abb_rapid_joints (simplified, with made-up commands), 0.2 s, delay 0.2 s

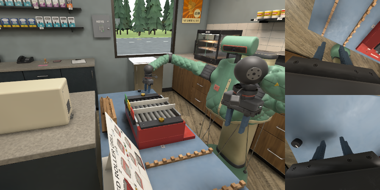R joints 116 76 -115 124 -87 83 29, 611 -415 58, 7 3 -100, -31 95 1, 44. L joints 114 81 -87 113 105 -113 -131, 582 535 282, 0 0 -100, 24 -97 0, 42. Torso joints 488. Base. Camera 1038 898 613, -26 -88 -40, -96 28 0
T_ROB_R: MoveAbsJ [115.7,76.1,-114.9,124.5,-87.0,82.7,28.9], v10, fine, tool0;
T_ROB_R: g_MoveTo 43.9;
T_ROB_L: MoveAbsJ [113.9,80.7,-86.6,113.0,104.9,-112.8,-130.5], v10, fine, tool0;
T_ROB_L: g_MoveTo 41.8;
Set_torso [488.0];
Set_base [0.0,0.0,0.0];

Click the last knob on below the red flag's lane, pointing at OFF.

T_ROB_R: MoveAbsJ [114.5,80.7,-114.8,115.0,-87.1,83.5,5.7], v300, fine, tool0;
Set_base [0.0,0.1,0.0];
